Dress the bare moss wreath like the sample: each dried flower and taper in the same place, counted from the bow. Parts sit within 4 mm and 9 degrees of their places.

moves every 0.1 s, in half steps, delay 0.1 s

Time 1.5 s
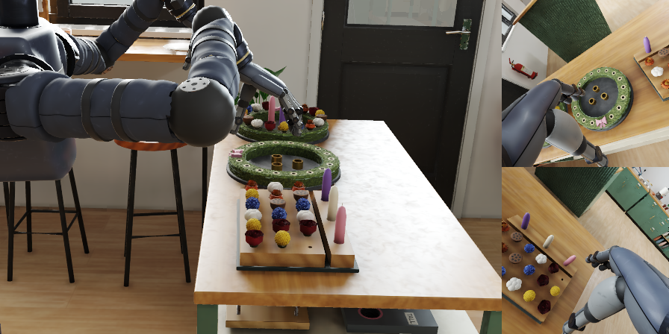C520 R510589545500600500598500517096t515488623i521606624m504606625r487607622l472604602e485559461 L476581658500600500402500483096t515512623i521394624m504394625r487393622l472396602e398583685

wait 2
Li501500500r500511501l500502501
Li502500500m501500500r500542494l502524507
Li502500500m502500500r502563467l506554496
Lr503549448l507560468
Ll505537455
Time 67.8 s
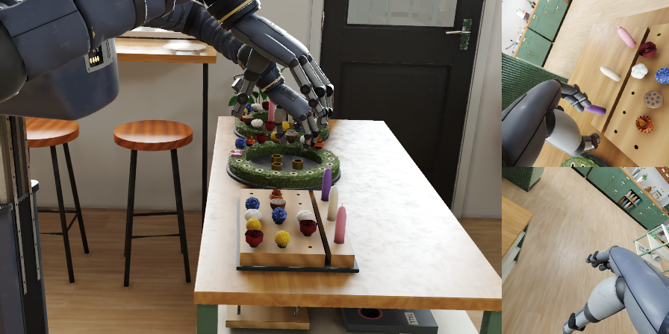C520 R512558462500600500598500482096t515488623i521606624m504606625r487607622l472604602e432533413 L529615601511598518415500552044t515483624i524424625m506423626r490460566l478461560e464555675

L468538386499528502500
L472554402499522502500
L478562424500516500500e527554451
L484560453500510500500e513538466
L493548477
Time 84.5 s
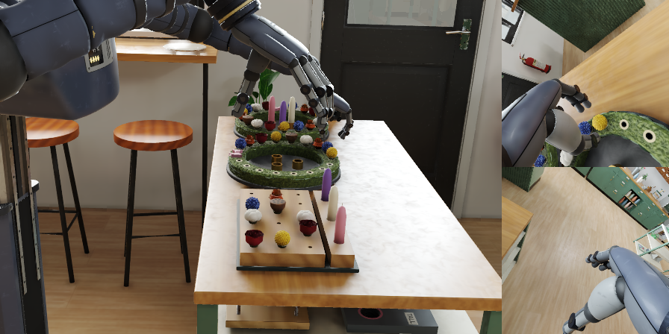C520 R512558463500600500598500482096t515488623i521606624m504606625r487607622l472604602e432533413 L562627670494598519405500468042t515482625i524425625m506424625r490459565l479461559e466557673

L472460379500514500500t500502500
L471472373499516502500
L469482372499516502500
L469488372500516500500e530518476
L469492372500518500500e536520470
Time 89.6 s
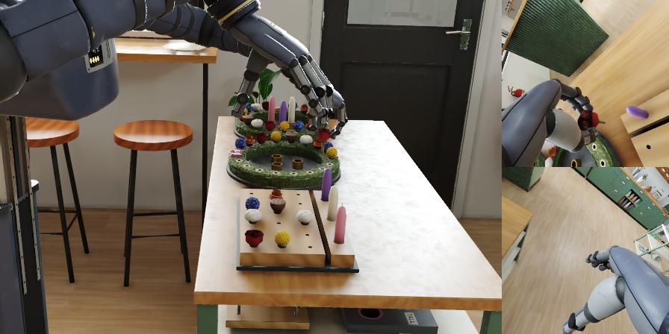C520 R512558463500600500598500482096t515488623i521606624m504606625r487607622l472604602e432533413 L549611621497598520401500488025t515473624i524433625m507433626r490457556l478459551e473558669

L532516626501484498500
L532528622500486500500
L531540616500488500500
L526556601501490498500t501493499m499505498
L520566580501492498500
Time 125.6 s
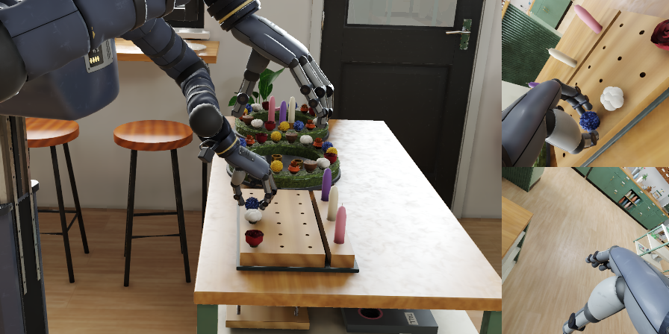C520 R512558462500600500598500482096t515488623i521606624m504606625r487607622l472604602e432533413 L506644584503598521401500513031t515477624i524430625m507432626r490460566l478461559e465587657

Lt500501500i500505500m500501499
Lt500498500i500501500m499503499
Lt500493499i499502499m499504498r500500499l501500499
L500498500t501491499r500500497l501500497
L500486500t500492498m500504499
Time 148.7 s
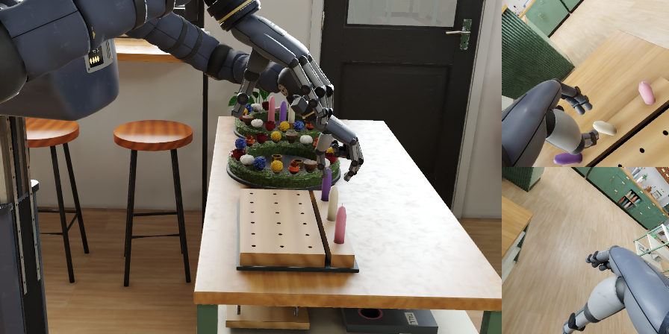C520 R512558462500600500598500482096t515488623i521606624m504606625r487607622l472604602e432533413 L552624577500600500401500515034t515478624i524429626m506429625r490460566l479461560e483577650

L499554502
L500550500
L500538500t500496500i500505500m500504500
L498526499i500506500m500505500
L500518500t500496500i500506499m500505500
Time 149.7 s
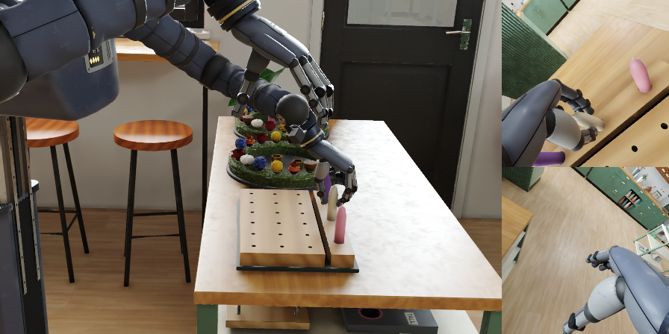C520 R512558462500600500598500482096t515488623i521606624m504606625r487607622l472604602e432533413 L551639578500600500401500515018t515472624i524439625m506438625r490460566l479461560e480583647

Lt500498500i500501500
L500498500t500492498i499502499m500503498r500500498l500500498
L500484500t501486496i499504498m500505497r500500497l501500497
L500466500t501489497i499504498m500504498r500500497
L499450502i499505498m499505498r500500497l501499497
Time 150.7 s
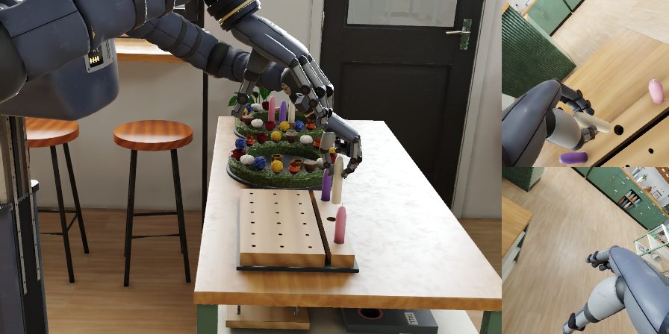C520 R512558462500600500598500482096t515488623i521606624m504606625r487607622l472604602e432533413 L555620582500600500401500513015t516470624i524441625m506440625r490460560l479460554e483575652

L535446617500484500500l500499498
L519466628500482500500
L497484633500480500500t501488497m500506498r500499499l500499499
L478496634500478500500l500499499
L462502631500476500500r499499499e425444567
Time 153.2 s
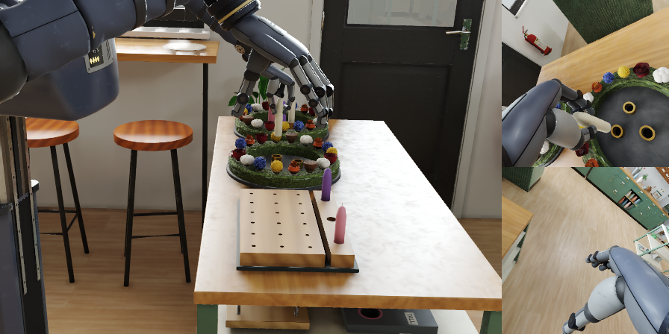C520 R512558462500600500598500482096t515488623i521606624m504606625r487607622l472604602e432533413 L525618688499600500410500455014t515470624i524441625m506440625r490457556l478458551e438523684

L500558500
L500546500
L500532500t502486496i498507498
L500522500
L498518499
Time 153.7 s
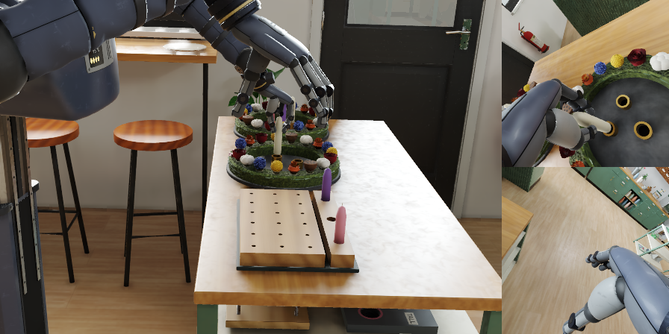C520 R512558463500600500598500482096t515488623i521606624m504606625r487607622l472604602e432533413 L525632688499600500410499456014t515470624i524441625m506440625r490457556l478458551e443531684

L500510500
L500504500
hold
hold
L498508499
L498518499t501490497i499506498m500505498
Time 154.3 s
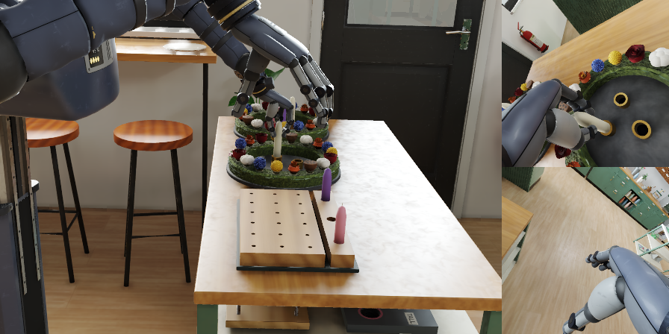C520 R512558462500600500598500482096t515488623i521606624m504606625r487607622l472604602e432533413 L525634688499600500410500456014t516470624i524441626m506440625r490457556l478458551e444533684

L498522499498500499500t500496499i500502499m500502499
L499516502t500501500i500499500m500499500
L500508500t500502500i500498500m500498500
Lt500503500i500497500m500497500
Lt500504500i500495500m500496500
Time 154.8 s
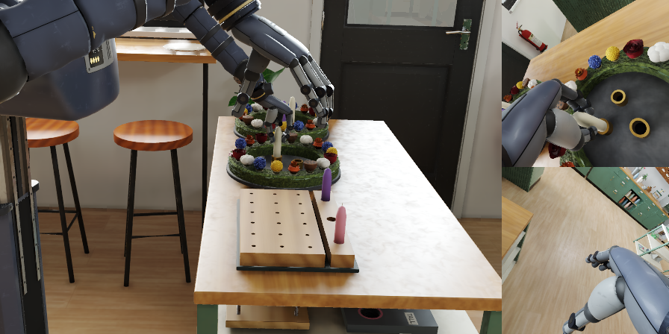C520 R512558463500600500598500482096t515488623i521606624m504606625r487607622l472604602e432533413 L525638688500600499410500456018t515472624i524440626m507439625r490457556l478458551e444535684

Lt500507500i500490500m500491500r500502504l500502504
Lt500504500r500501504l500501503
Lr500502507l501502505
L500496500l501500503
L500480500r500500504l500500503
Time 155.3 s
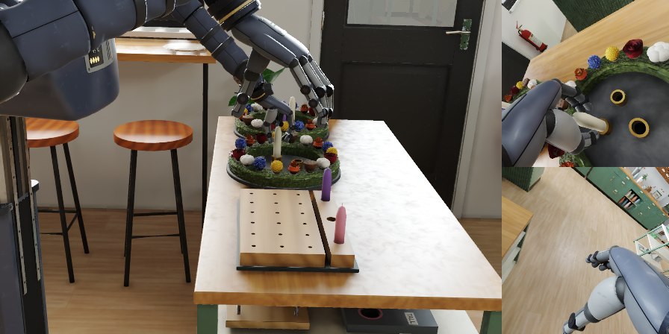C520 R512558463500600500598500482096t515488623i521606624m504606625r487607622l472604602e432533413 L525638688500600500410500456034t515478624i524430625m507429625r490459560l478460555e445535684

L500460500r500500502l500500502
L501436498r500500502
L502422492l500500501
L507418472500504500500r500500501l501500501
L516424446500508500500r500500501
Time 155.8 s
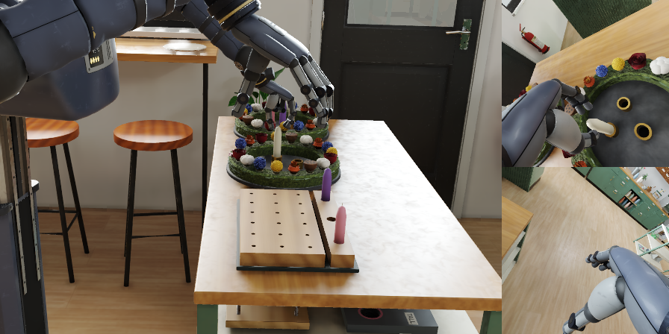C520 R512558463500600500598500482096t515488623i521606624m504606625r487607622l472604602e432533413 L526626687500600500410500455034t515478624i524429625m507429625r490460565l478460558e441528684

L526436418500510500500
L532448396500514500500l500501501
L536464384500518500500
L538478378500520500500
L540488375500522500500
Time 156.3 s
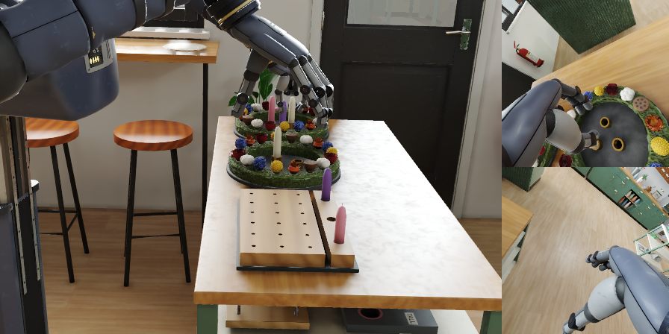C520 R512558462500600500598500482096t515488623i521606624m504606625r487607622l472604602e432533413 L533610665500600500406500466034t515478624i524429625m507429625r490460566l479461559e441528684

L540492375500522500500
L540498375500522500500
L540502375500522500500e572584466
L539512376499520502500
L536522382498518499500
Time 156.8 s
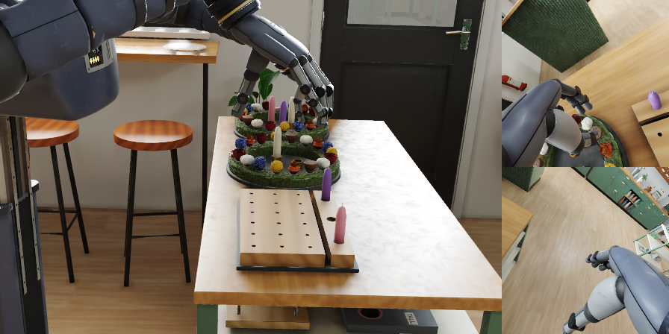C520 R512558463500600500598500482096t515488623i521606624m504606625r487607622l472604602e432533413 L543608631500600500401500486034t515478624i524429625m507429625r490460566l479461560e457550679

L530542399498514499500
L524552421500510500500
L514554450500506500500
L505548475
L501528494
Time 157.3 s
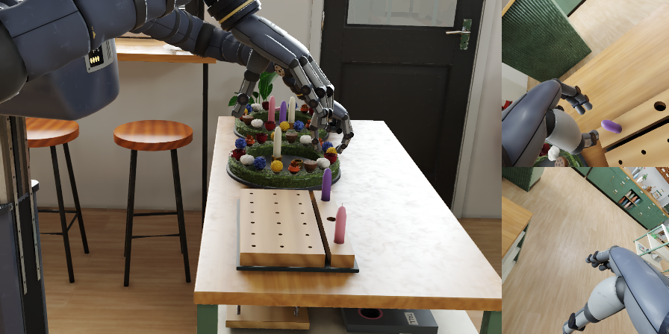C520 R512558462500600500598500482096t515488623i521606624m504606625r487607622l472604602e432533413 L551619606499600500400499498034t515478624i524429625m507429625r490460566l479461560e472567666

hold
L500500500
hold
L500504500
L499518502
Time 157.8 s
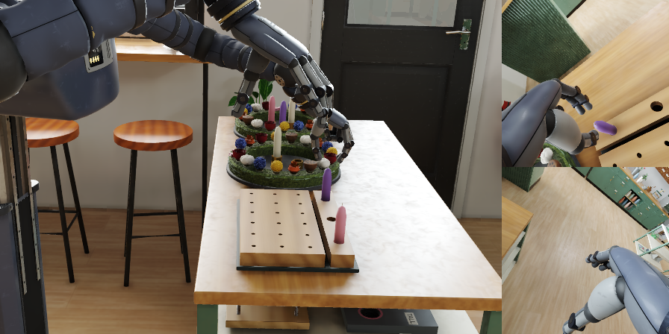C520 R512558462500600500598500482096t515488623i521606624m504606625r487607622l472604602e432533413 L551623605500600500400500498034t515478624i524429625m507429625r490460566l479461560e472569665

L496534502
L497548501
L500554500
L500548500
L500536500t500496500i500505500m500504500
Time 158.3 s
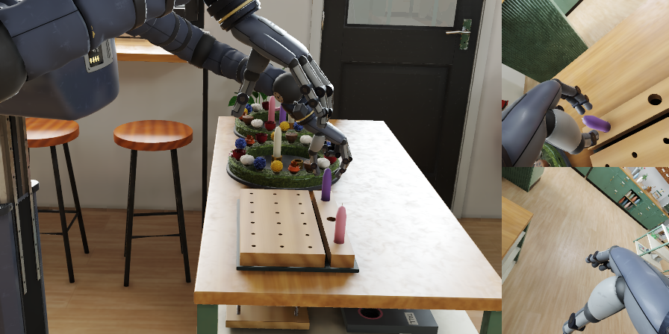C520 R512558462500600500598500482096t515488623i521606624m504606625r487607622l472604602e432533413 L551634606499600500400499498034t515478624i524429625m507429625r490460566l479461560e471572664

L499526502m500505500
L500518500t500496500i500506500m500505500e501502498
L500510500t500496500i500506500m500505500
Li500506500m500505500
Lt500496500i500506500m500505500
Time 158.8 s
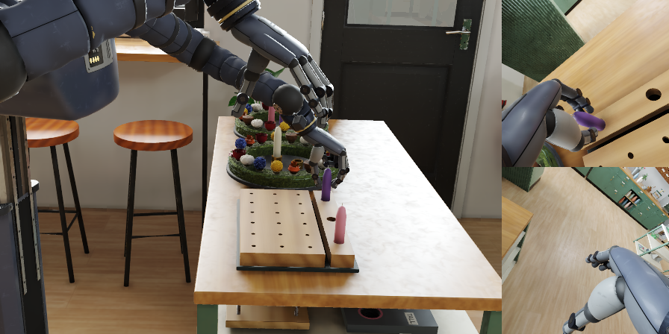C520 R512558462500600500598500482096t515488623i521606624m504606625r487607622l472604602e432533413 L551639606500600500400500498021t515472624i524437626m507436625r490460566l479461560e471574662

Lt500496500i500506500m500505500
Lt500501500i499501500m500506500
Lt500497499i499503499m500502499
L500498500t501490498i499505498m499503498r500500498l500499498
L500484500t501487497i499505498r500500497l501500497
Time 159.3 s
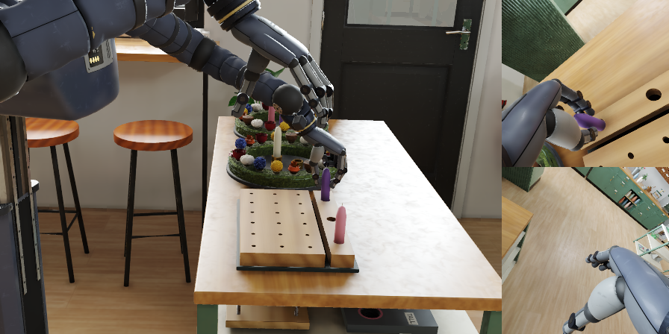C520 R512558462500600500598500482096t515488623i521606624m504606625r487607622l472604602e432533413 L551639606500600500400500498016t515472624i524441626m507440626r490460566l479461560e471574662

L500464500t501489497m500503498r500500497l501499497
L499450502t501489497i499507498m500505498r500500497l501499497
L497444505m500506498r500500497
L496434523500498500500r500500497l500500498
L495426548500496500500t501489497r500500497l500500498
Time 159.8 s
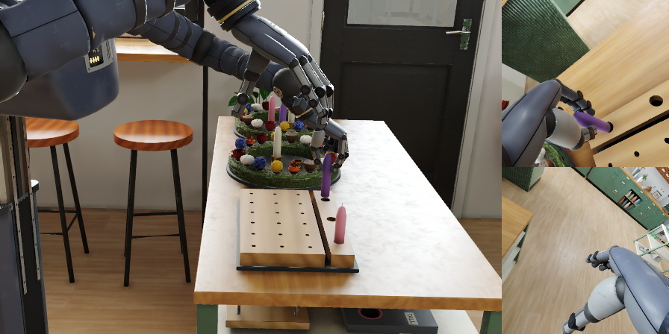C520 R512558462500600500598500482096t515488623i521606624m504606625r487607622l472604602e432533413 L551628607500600500400500497014t515470624i524442626m506440625r490460561l479460555e471571665

L490426580500490500500t501488497l500500498
L484436605500486500500r500499497l500499498
L481452621500482500500l500499498
L482466629500480500500t501487496m500506497
L481476630499478502500r500499499l500499499
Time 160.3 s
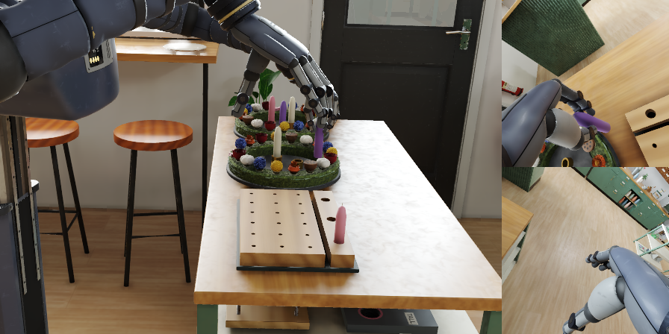C520 R512558463500600500598500482096t515488623i521606624m504606625r487607622l472604602e432533413 L547611632500600500401500485014t515470624i525442626m506440626r490459557l478459552e460554677

L480484632501478503500i498507497
L481490633502478501500i498508497m499507497r499499499
L482496629500480500500t501486496r499499499
L485512612500484500500
L485530591500488500500t501485496
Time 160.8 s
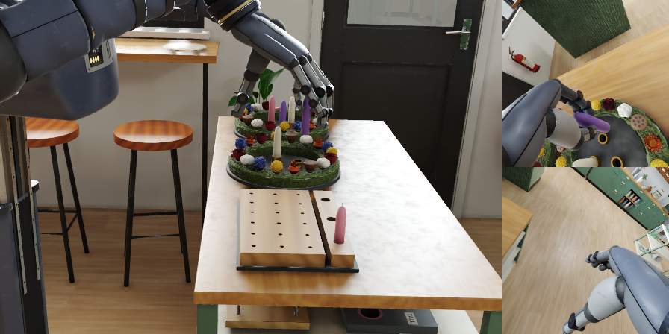C520 R512558462500600500598500482096t515488623i521606624m504606625r487607622l472604602e432533413 L542608667500600500406500466014t515470624i524442625m506440625r490458556l478458551e446535683

L490540559r500499500
L495542532503498499500
L498526511
hold
L501498498500498500500
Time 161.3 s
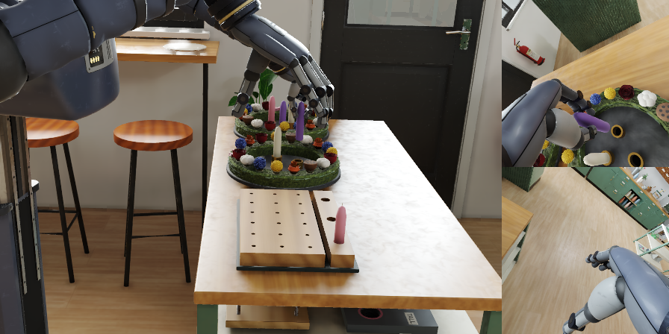C520 R512558463500600500598500482096t515488623i521606624m504606625r487607622l472604602e432533413 L540617679500600500407500463014t515470624i524442625m506440625r490457556l478458551e445534684

hold
hold
L500522500
L499544497
L499556497
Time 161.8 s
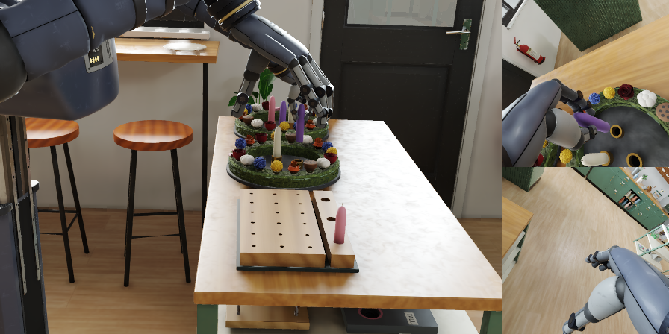C520 R512558462500600500598500482096t515488623i521606624m504606625r487607622l472604602e432533413 L540620678500600500408500462014t515470624i524442625m506440625r490457556l478458551e446535684

L500558500
L500548500
L500534500
L500522500
L498518499
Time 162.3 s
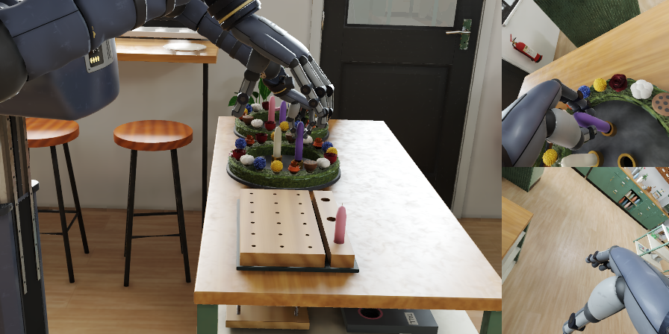C520 R512558463500600500598500482096t515488623i521606624m504606625r487607622l472604602e432533413 L540633678500600500408500462014t515470624i524442625m506440625r490457556l478458551e449543683

hold
hold
hold
hold
L499510502
L499518502t501489497i498506498m500505498
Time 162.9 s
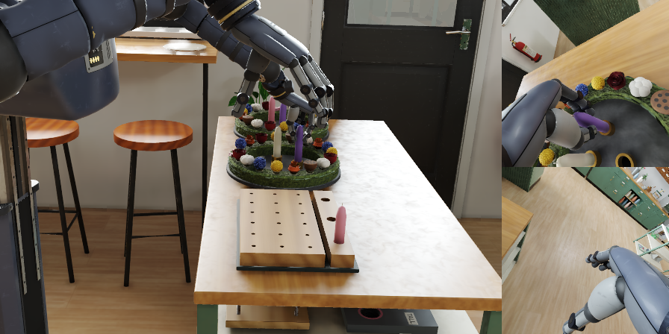C520 R512558463500600500598500482096t515488623i521606624m504606625r487607622l472604602e432533413 L540634678500600500408500462014t515470624i524442625m506440625r490457556l478458551e449544682

L499520502t500496499i499502499m500502499
L500516500t500501500i500499500m500499500
L501510498t500502500i500498500m500498500
Lt500503500i500497500m500497500
Lt500504500i500496500m500496500
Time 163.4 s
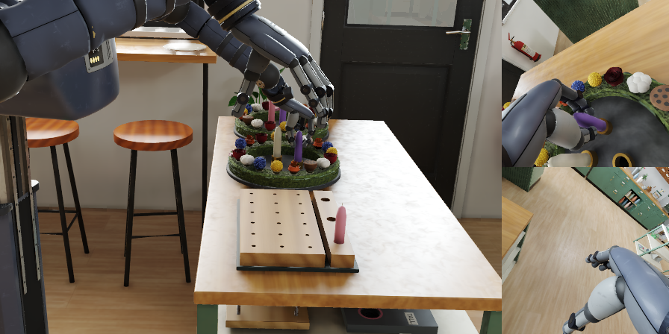C520 R512558463500600500598500482096t515488623i521606624m504606625r487607622l472604602e432533413 L540638679500600500408500462017t515472624i524440626m506438625r490457556l478458551e450547682

Lt500507500i500489500m500491500r500502503l501502502
Lt500504500i500491500m500493500r500501503l500501503
Lr500502506l500502506
L499496502r500501505l500500504
L499480502r500500504l500500502
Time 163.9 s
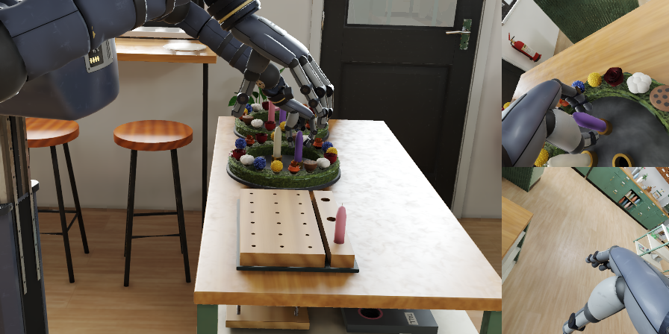C520 R512558463500600500598500482096t515488623i521606624m504606625r487607622l472604602e432533413 L540638678500600500408500462033t514478624i524430625m506430625r490459560l478460554e450547682

L500460500r500500502l501500502
L500436496r500500502
L499420490500502500500
L502416469500504500500r500500502l500500501
L503424444500506500500
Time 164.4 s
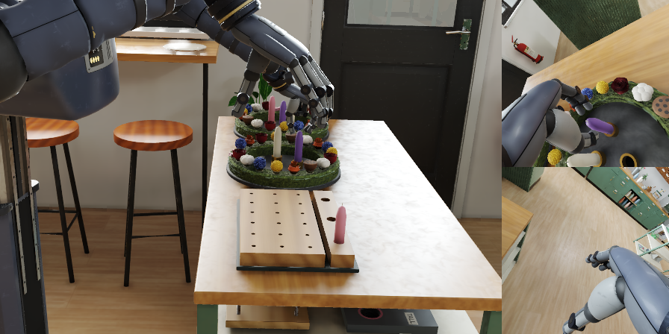C520 R512558463500600500598500482096t515488623i521606624m504606625r487607622l472604602e432533413 L540626678500600500407500462034t514478624i524429625m506429625r490459565l479460558e448539683

L507436414499510502500l500501501
L511448392499512502500
L513464377500516500500
L511476372500518500500
L511488369500520500500e546556481
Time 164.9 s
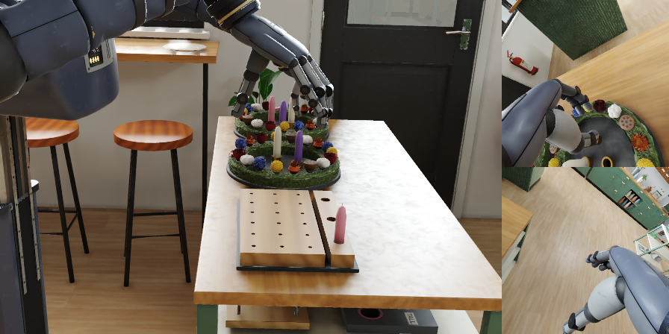C520 R512558462500600500598500482096t515488623i521606624m504606625r487607622l472604602e432533413 L542609654500600501404500471034t514478624i524429625m506429625r490459566l478461560e449540683

L512494370498520499500e556558473
L512498370498522499500
L511502369499522502500
L511502369500522500500
L511502369500522500500
